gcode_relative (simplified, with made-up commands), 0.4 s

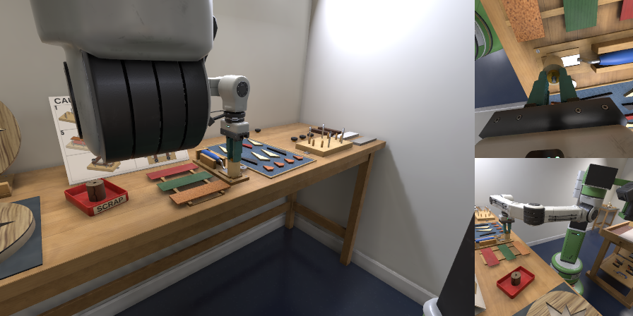R 384 -533 83, 0 -1 -100, 80 -60 0, 23. Base. Camera 176 213 367, 24 -91 -35, -97 -26 2

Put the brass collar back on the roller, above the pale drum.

G91 G1 X0.0 Y0.0 Z0.0 A0.0 B0.0 C0.0 S34.5
